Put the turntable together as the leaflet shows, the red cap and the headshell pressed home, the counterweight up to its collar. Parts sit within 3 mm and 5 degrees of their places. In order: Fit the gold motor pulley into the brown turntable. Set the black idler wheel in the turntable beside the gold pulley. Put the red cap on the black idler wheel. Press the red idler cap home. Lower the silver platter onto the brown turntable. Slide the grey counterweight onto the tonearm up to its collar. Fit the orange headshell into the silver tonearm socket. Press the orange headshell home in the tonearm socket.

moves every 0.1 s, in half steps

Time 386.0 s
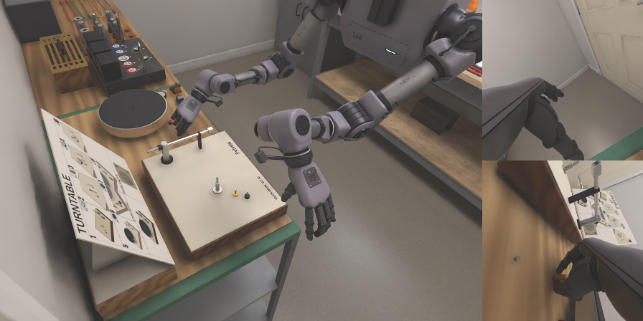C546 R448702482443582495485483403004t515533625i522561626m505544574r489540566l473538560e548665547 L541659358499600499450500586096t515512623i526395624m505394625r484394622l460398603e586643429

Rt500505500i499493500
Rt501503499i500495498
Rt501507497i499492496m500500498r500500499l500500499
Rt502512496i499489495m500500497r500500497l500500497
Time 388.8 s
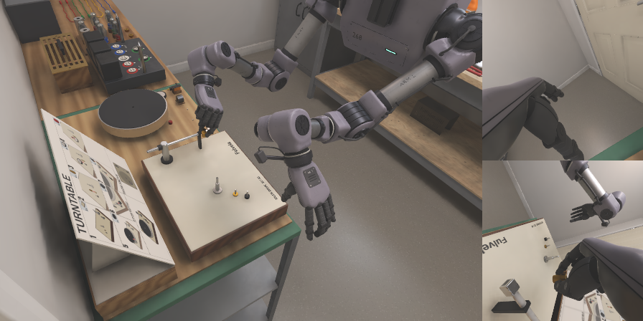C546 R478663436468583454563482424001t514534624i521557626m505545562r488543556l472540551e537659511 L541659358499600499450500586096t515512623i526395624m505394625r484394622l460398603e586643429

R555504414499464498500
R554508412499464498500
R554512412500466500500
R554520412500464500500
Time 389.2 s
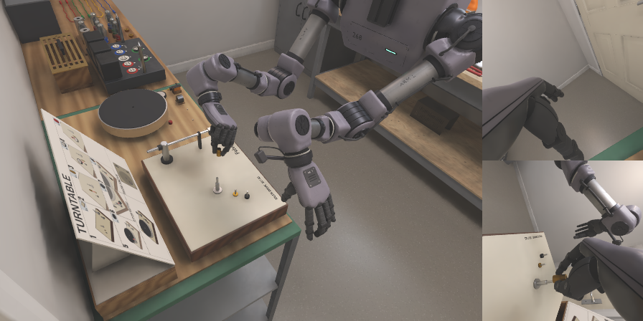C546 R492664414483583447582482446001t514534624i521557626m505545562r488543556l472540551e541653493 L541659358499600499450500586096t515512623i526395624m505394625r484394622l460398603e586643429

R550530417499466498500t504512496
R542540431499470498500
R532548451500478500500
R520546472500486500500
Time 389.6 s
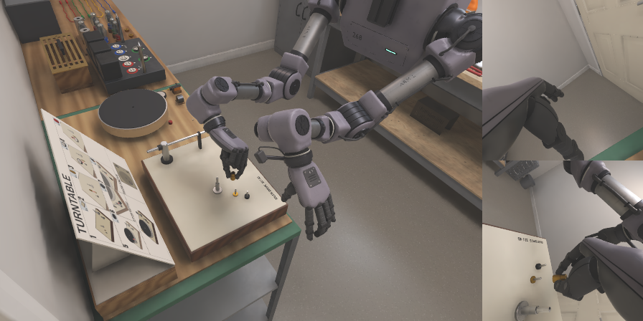C546 R501671400495583444591481464001t515535624i521557626m505545562r488543556l472540551e541645481 L541659358499600499450500586096t515512623i526395624m505394625r484394622l460398603e586643429

R507534489
R501520497
R500508500
hold
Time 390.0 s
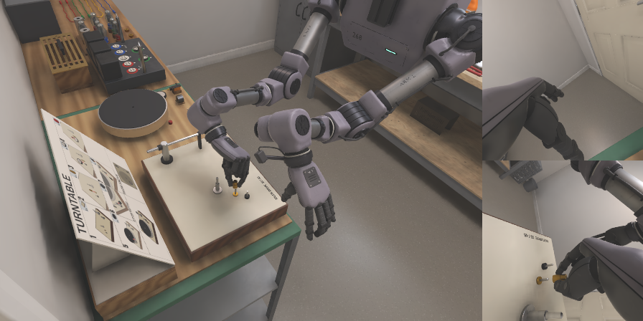C546 R502678398498583444593481468001t515535624i521557626m505545562r488543556l472540551e541644480 L541659358499600499450500586096t515512623i526395624m505394625r484394622l460398603e586643429

hold
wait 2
R500508500
R500514500501500502500
R503516501
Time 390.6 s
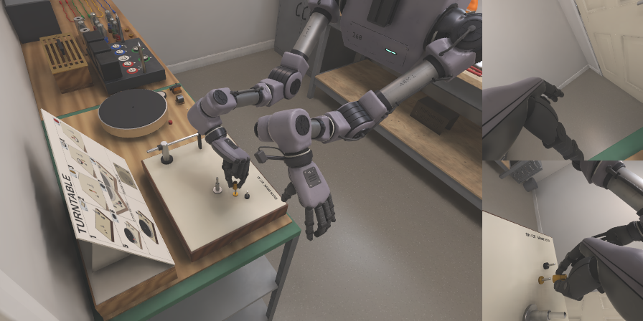C546 R502679398497583444593481467001t515535624i521557626m505545562r488543556l472540551e541644480 L541659358499600499450500586096t515512623i526395624m505394625r484394622l460398603e586643429

R503516501
R500520500
R498522501
R498520501
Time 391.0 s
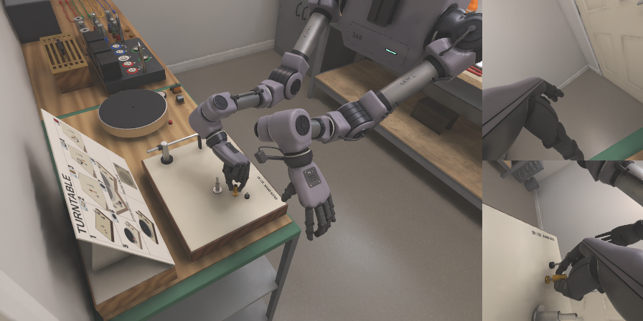C546 R503683398497583444593482467001t515535624i521558626m505545562r488543556l472540551e542645480 L541659358499600499450500586096t515512623i526395624m505394625r484394622l460398603e586643429

R500518500
R500512500
hold
hold
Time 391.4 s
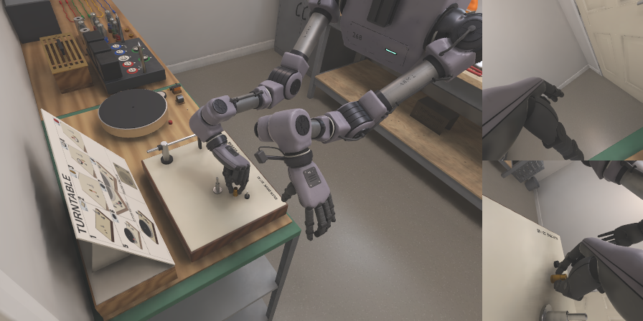C546 R503686398497583444593482467001t515535624i521558626m505545562r488543556l472540551e541645480 L541659358499600499450500586096t515512623i526395624m505394625r484394622l460398603e586643429

hold
Rt502506499i500494498
Rt500499500i500499500
Ri500501500
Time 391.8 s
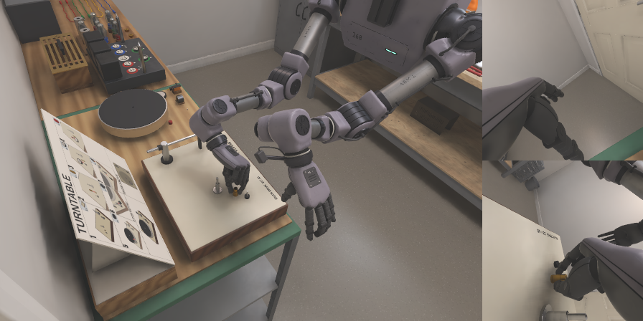C546 R503686398497583444593482467003t515533624i521559626m505545562r488543556l472540551e541645480 L541659358499600499450500586096t515512623i526395624m505394625r484394622l460398603e586643429

hold
Rt500499500i500501500
hold
Rt500495500i500505500m500500501
Rt501493500i501508499m500499505r500498504l500499504
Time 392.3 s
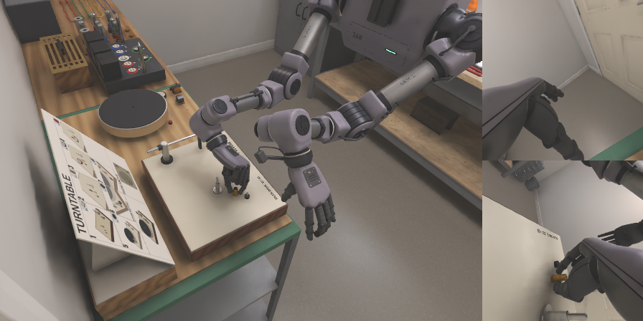C546 R503686398497583444593482467006t514531624i522561626m505545563r488543556l472540551e541645480 L541659358499600499450500586096t515512623i526395624m505394625r484394622l460398603e586643429

Rm500498507r500499505
Rt500497500i500503500m500499507r500499505l500499505
Rm500500506r500499505l500499504
Rr500499505l500499504
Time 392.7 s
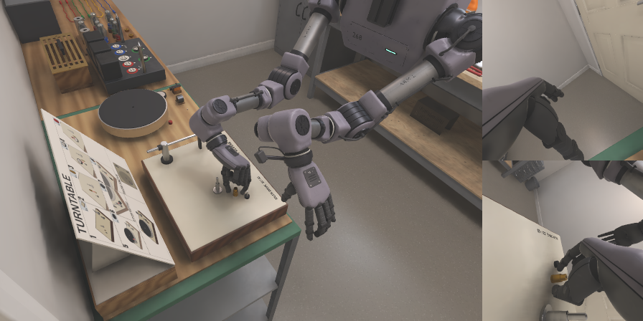C546 R503686398497583444593482467014t515526624i522567626m505543572r489541563l473538558e541645480 L541659358499600499450500586096t515512623i526395624m505394625r484394622l460398603e586643429

R499494503m500500503r500499504
R499484504
R501472508
R501462510
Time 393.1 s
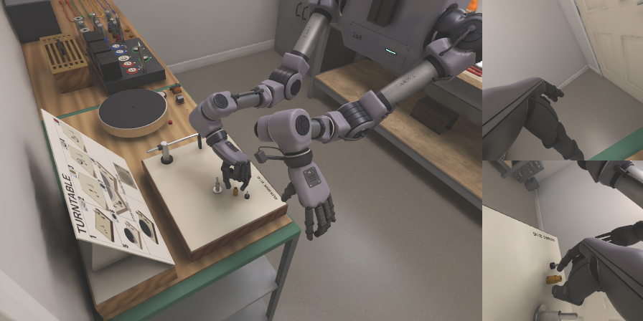C546 R503682399497583444593482467014t515526624i522567626m505543574r489540566l473538559e542646481 L541659358499600499450500586096t515512623i526395624m505394625r484394622l460398603e586643429

R496460520500502500500
R490464533502506499500
R484468552502512499500t500497500i500503500
R477470569501518502500t500493500i501507500
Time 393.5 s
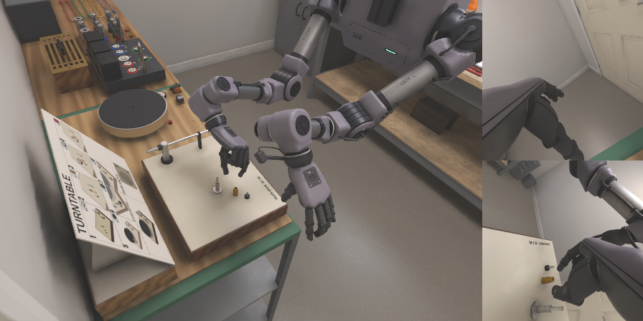C546 R500674408493583445590482461017t515524624i522569626m505543574r489540566l473538559e543650485 L541659358499600499450500586096t515512623i526395624m505394625r484394622l460398603e586643429

R472472586501522502500t500490500i501510500
R469472593501524502500t500489500i501511500
R465472596503526501500t500489500i501510500
R465474595502526499500t500489500i501510500
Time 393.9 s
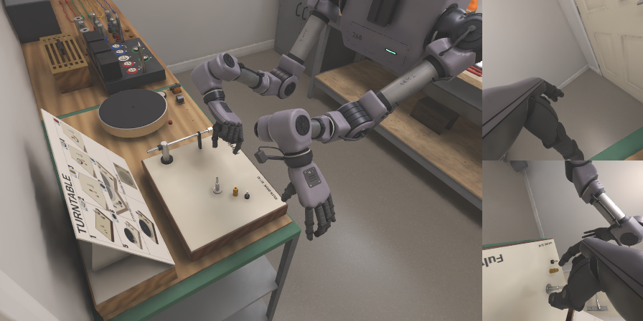C546 R494668425483584448583484447035t515512624i524581626m505543574r489540566l473538559e542658501 L541659358499600500450500586096t515512623i526395624m505394625r484394622l460398603e586643429

R465474595500526500500t500491500i501509500
R463474597501528502500
R465474596503528501500i500502500
R465476595503526501500
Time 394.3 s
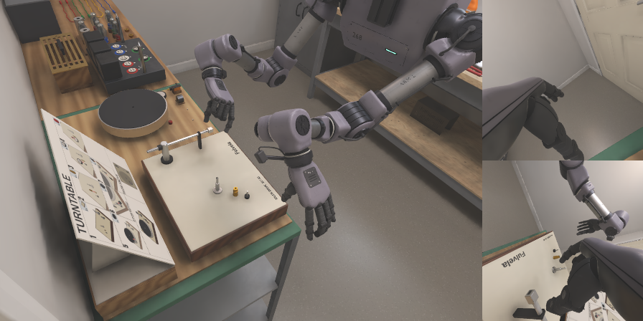C546 R486662446472584454571485431048t515503624i524589626m505543574r489540566l473538559e537661525 L541659358499600500450500586096t515512623i526395624m505394625r484394622l460398603e586643429

R461480596501526502500
R458486595501526502500
R455490596501528502500
R454494594501528502500
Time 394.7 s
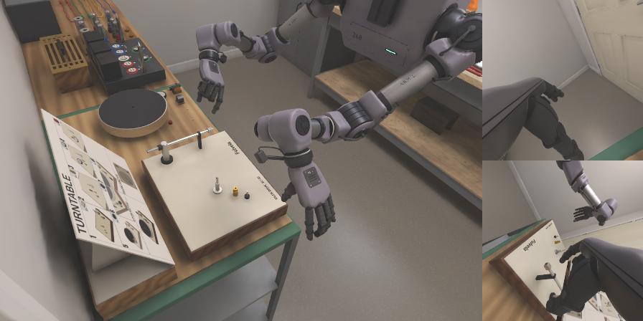C546 R477659467462584461556487418048t515503624i524589626m505543574r489540566l473538559e531654556 L541659358499600500450500586096t515512623i526395624m505394625r484394622l460398603e586643429

R451502593501528502500
R449508591501528502500
R444514591501528502500
R443518587501528502500
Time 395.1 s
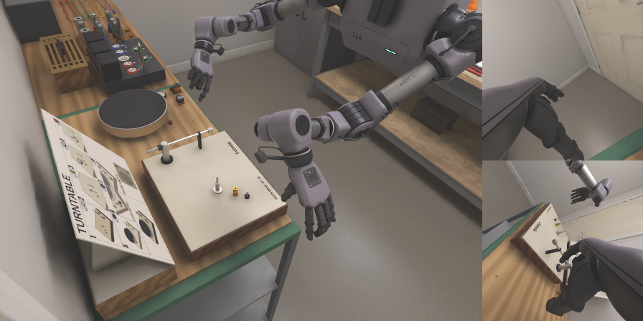C546 R464661489453584472535488407048t515503624i524589626m505543574r489540566l473538559e529633583 L541659358499600500450500586096t515512623i526395624m505394625r484394622l460398603e586643429

R443522585501528502500
R441528581501528504500
R440532578501528504500
R437536576501528502500
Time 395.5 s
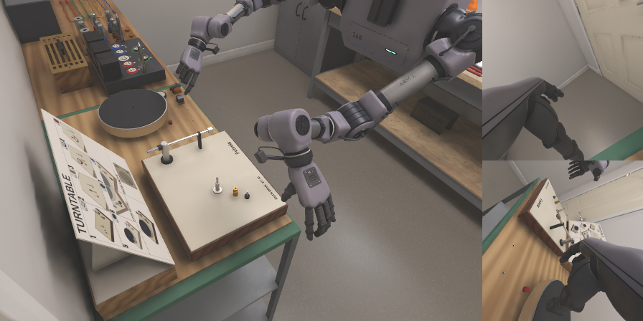C546 R453666505448583481518489402048t515503624i524589626m505543574r489540566l473538559e527613595 L541659358499600500450500586096t515512623i526395624m505394625r484394622l460398603e586643429

R436538579503528501500
R438538578503528501500
R439538576503526503500
R439538576501526504500
